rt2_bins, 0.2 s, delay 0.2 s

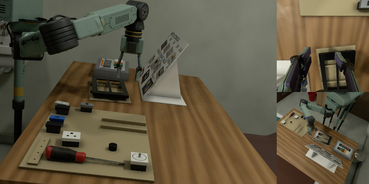R 609 88 126, 0 1 -100, -96 -29 0, 58. Base. Camera 939 -1144 454, -21 93 -29, 96 26 14

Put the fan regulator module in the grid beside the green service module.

0 144 88 128 128 128 128 132 128 128 128
